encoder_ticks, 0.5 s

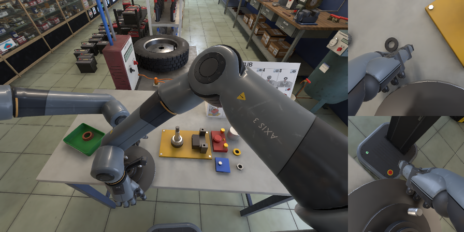R joints 106 1 -112 86 -69 47 91, 311 154 891, 56 5 -83, -83 -3 -56, 0, tips 67 95 79, 27 81 105, 6 85 111, -16 79 106. L joints 83 65 -107 100 -91 54 -125, 442 162 899, -55 -3 -83, -83 -5 55, 0, tips 67 -95 79, 27 -81 104, 6 -84 111, -16 -79 106. Torso joints 728. Head -2 49. Camera 127 -4 1480, 66 -2 -75, -4 -100 0
3256,2059,775,3029,1262,2584,3078,0,67,95,79,27,81,105,6,85,111,-16,79,106,2991,2785,834,3191,1012,2661,626,0,67,-95,79,27,-81,104,6,-84,111,-16,-79,106,728,2024,2603

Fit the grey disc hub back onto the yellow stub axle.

3261,2047,766,3025,1252,2580,3091,0,67,95,79,27,81,105,6,91,113,-16,79,106,2994,2806,827,3246,982,2659,668,0,67,-95,79,27,-81,104,6,-84,111,-16,-79,106,728,2024,2602
